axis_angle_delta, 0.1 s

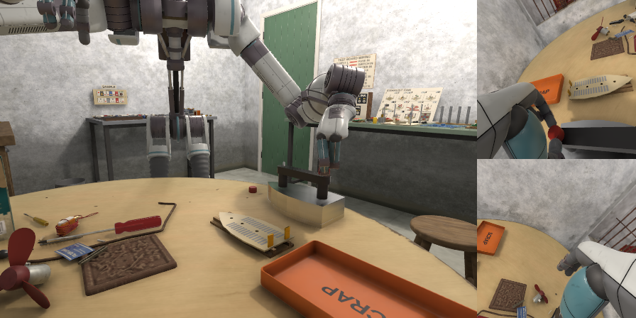R 613 -212 423, 0 0 -100, 100 0 0, 119, tips 21 -14 152, 30 130 154, 6 130 155. L 661 315 116, -1 0 -100, -82 57 1, 9, tips 23 -37 132, 26 -78 135, 9 -54 82. Base. Camera 1236 -54 291, -95 25 -21, 25 97 0

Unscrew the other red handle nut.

right position: 0.0 0.0 0.0; rotation: -0.95 0.27 -0.13 0.1
left position: -0.3 0.0 -0.1; rotation: 0.03 -0.03 1.00 25.5; gripper: 0.0; thumb: 0.2 -0.5 -0.1; index: 0.1 0.4 -0.2; middle: 0.0 0.0 -0.1
